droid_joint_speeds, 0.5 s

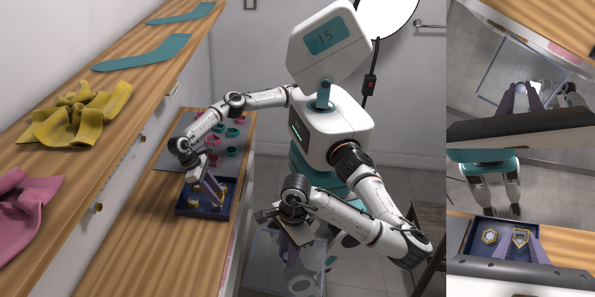R joints 97 -9 -106 37 -46 98 66, 458 69 69, -47 17 -87, 35 94 0, 41. L joints 121 88 -94 114 103 -115 42, 321 440 168, -1 0 -100, 25 -97 0, 29. Torso joints 318. Base. Camera 567 983 985, -12 -79 -60, -99 17 -3

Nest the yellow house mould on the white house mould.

[-0.09, -0.03, -0.03, -0.04, -0.04, -0.06, -0.05, 0.71, 0.00, 0.00, 0.00, 0.00, 0.00, 0.00, 0.00, 0.85, 0.000, 0.000, 0.000, 0.000]
